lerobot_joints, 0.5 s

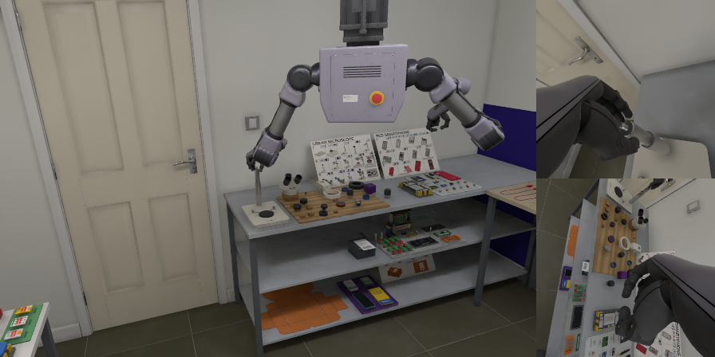R joints 11 44 126 66 -95 -60, 458 -353 1213, 34 -25 -91, 11 97 -23, 4, tips 15 33 108, 22 60 109, 5 44 74, -11 40 66, -27 38 59. L joints -3 28 93 -7 -77 72, 422 529 1009, 0 -1 -100, -39 -92 1, 31, tips 15 -24 124, 23 -70 126, 5 -70 125, -11 -40 66, -27 -38 59. Torso joints 762. Base. Camera -1480 -13 1639, 92 23 -33, 23 -97 -5
{"right_j1.pos": 10.8, "right_j2.pos": 44.3, "right_j3.pos": 125.6, "right_j4.pos": 65.7, "right_j5.pos": -94.9, "right_j6.pos": -60.3, "right_grip.pos": 4, "right_thumb_x.pos": 15.4, "right_thumb_y.pos": 32.9, "right_thumb_z.pos": 108.5, "right_index_x.pos": 22.1, "right_index_y.pos": 60.3, "right_index_z.pos": 109.2, "right_middle_x.pos": 5.0, "right_middle_y.pos": 43.7, "right_middle_z.pos": 74.0, "right_ring_x.pos": -11.3, "right_ring_y.pos": 39.8, "right_ring_z.pos": 65.7, "right_little_x.pos": -27.0, "right_little_y.pos": 37.5, "right_little_z.pos": 59.2, "left_j1.pos": -2.6, "left_j2.pos": 27.5, "left_j3.pos": 92.7, "left_j4.pos": -7.1, "left_j5.pos": -76.6, "left_j6.pos": 72.4, "left_grip.pos": 32, "left_thumb_x.pos": 14.6, "left_thumb_y.pos": -23.8, "left_thumb_z.pos": 124.2, "left_index_x.pos": 22.5, "left_index_y.pos": -69.8, "left_index_z.pos": 125.5, "left_middle_x.pos": 5.0, "left_middle_y.pos": -70.2, "left_middle_z.pos": 125.3, "left_ring_x.pos": -11.3, "left_ring_y.pos": -40.2, "left_ring_z.pos": 65.9, "left_little_x.pos": -27.1, "left_little_y.pos": -37.7, "left_little_z.pos": 59.1, "t1.pos": 761.7, "forward.pos": 0.0, "left.pos": 0.0, "turn_left.pos": 0.0}

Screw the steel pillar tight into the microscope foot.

{"right_j1.pos": 10.7, "right_j2.pos": 44.4, "right_j3.pos": 125.6, "right_j4.pos": 65.9, "right_j5.pos": -94.8, "right_j6.pos": -60.2, "right_grip.pos": 4, "right_thumb_x.pos": 15.1, "right_thumb_y.pos": 32.3, "right_thumb_z.pos": 108.5, "right_index_x.pos": 22.3, "right_index_y.pos": 60.8, "right_index_z.pos": 109.1, "right_middle_x.pos": 5.0, "right_middle_y.pos": 43.8, "right_middle_z.pos": 73.7, "right_ring_x.pos": -11.5, "right_ring_y.pos": 40.0, "right_ring_z.pos": 65.2, "right_little_x.pos": -27.0, "right_little_y.pos": 37.7, "right_little_z.pos": 58.5, "left_j1.pos": 13.3, "left_j2.pos": 20.3, "left_j3.pos": 75.8, "left_j4.pos": -16.2, "left_j5.pos": -99.8, "left_j6.pos": 102.6, "left_grip.pos": 33, "left_thumb_x.pos": 14.6, "left_thumb_y.pos": -23.9, "left_thumb_z.pos": 124.2, "left_index_x.pos": 22.9, "left_index_y.pos": -69.8, "left_index_z.pos": 125.8, "left_middle_x.pos": 5.0, "left_middle_y.pos": -70.9, "left_middle_z.pos": 125.4, "left_ring_x.pos": -11.3, "left_ring_y.pos": -40.2, "left_ring_z.pos": 66.0, "left_little_x.pos": -27.5, "left_little_y.pos": -38.1, "left_little_z.pos": 58.6, "t1.pos": 761.7, "forward.pos": 0.1, "left.pos": 0.0, "turn_left.pos": 0.0}
